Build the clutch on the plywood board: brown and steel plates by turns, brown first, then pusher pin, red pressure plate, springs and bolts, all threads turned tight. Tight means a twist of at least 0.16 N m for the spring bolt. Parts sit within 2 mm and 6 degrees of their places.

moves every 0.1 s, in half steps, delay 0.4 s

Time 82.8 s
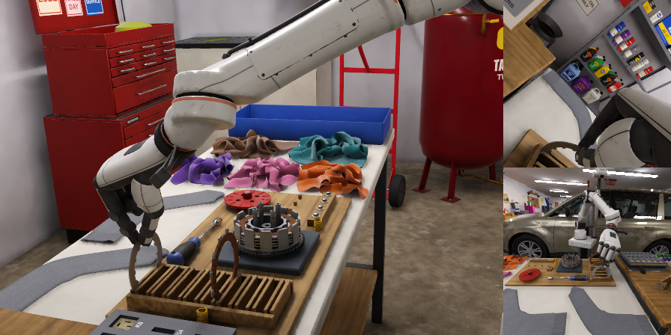C518 R449596464500596528407489536000t522557676i523575678m509562597r486557586l470557577e578499439

R503446504m500502498r499502498l500501499
R507424512498504499500
R513408524495508497500
R524404543485518495500
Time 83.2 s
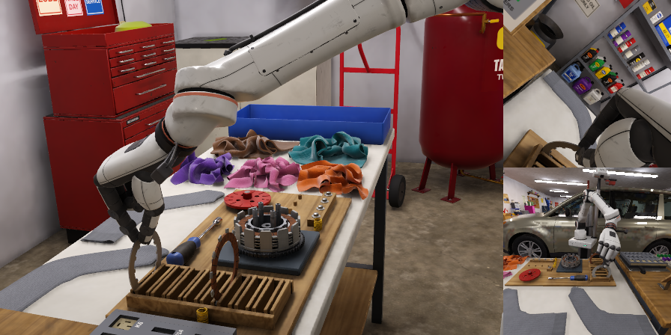C518 R448595464499596527407489535000t522557676i523575678m509562592r486559581l469559573e579498439

R537414565471532490500
R550440580460544487500
R556474581455550487500
R561502576453554486500
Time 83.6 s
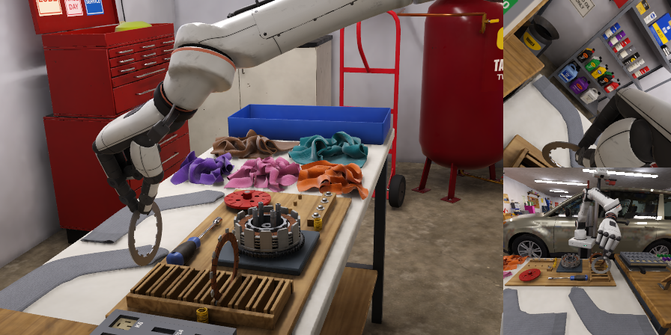C518 R450577468501597525409491540000t522557676i523575678m509564590r486560580l469560572e584494441

R564520574454554484500
R568532575452556484500
R572536575452556484500
R579538572452554484500
